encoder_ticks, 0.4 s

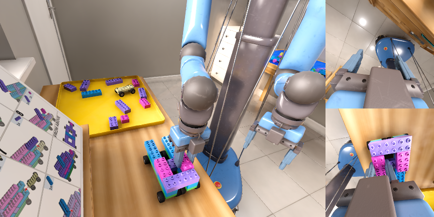R joints -38 27 73 0 -100 -29, 485 103 75, 0 0 -100, 92 -38 0, 30. L joints 12 -20 132 0 -111 -12, 296 261 94, 0 0 -100, 0 -100 0, 94. Torso joints 664. Base. Camera 773 262 472, -61 -55 -57, -70 71 7
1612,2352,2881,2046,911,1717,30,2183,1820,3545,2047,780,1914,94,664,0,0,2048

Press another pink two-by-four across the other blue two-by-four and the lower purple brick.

1616,2353,2857,2047,930,1713,0,2182,1823,3543,2047,779,1914,94,664,0,0,2048
